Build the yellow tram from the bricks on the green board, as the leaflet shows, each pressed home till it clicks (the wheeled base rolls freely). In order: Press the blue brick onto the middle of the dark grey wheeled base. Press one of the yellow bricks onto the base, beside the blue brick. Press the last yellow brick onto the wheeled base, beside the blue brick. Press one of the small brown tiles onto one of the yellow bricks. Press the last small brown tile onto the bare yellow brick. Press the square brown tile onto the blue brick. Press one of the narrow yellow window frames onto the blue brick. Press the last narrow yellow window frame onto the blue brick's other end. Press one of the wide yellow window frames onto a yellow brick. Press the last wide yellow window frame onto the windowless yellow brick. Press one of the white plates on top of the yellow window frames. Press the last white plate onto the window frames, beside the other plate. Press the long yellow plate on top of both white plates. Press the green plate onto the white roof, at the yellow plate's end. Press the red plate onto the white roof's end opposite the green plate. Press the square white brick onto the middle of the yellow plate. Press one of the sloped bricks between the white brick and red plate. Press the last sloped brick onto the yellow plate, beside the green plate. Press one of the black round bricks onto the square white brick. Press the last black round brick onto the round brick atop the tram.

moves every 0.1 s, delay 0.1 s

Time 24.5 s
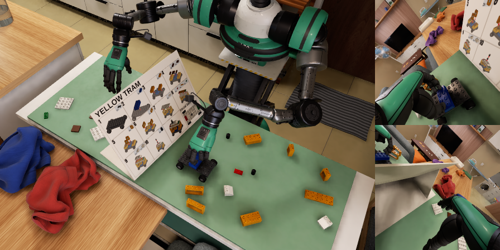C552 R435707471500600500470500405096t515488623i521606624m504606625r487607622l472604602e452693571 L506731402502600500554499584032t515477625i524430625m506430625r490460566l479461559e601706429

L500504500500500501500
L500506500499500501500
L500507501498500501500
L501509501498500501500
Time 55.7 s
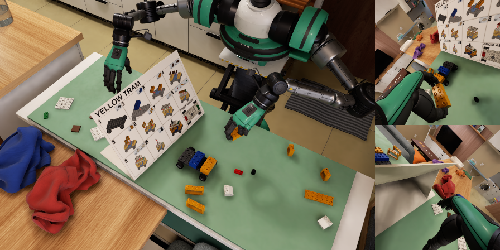C552 R435706471500600500470500405096t515488623i521606624m504606625r487607622l472604602e452693571 L538714415501600502584498554057t516488624i524416625m507416625r490457556l478458551e640687426

L449491493499489500500e447484479
L448488495499489501500e447477484
L450487497500488501500e449473489
L454485498500487501500e451469494
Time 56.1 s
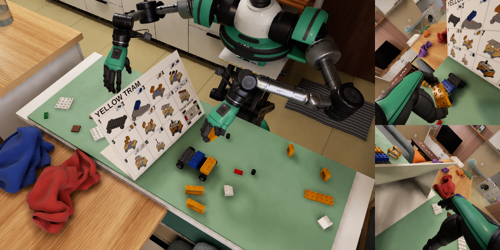C552 R435707471500600500470500405096t515488623i521606624m504606625r487607622l472604602e452693571 L516710412501600502574498568057t516488624i524416625m507416625r490457556l478458551e617678419

L459484497500487501500e456468498
L466482496500488501500e462469502
L473482495500489501500e470474504
L480483495500490501500e478478505
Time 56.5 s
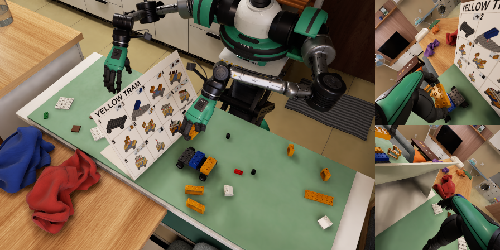C552 R435707471500600500470500405096t515488623i521606624m504606625r487607622l472604602e452693571 L500702410500600501560499580057t516488624i524416625m507416625r490457556l478458551e600665419

L487488495500493500500e483483505
L493491497500496500500e490488504
L497495499500498501500
Lt502465491
